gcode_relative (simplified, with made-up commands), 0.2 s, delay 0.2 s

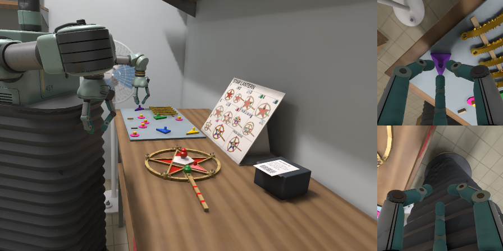R 267 -61 149, 0 0 -100, -89 -46 0, 31, tips 0 -24 147, 20 12 146, -21 12 146. L 108 751 59, 0 0 -100, 95 31 0, 23, tips 0 19 147, 17 -10 147, -17 -10 147. Base. Camera 698 -838 418, -17 94 -28, 98 19 6

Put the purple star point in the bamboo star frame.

T2 G91 G1 X0.0 Y-0.3 Z-3.1 A0.0 B0.0 C0.0 S21.1
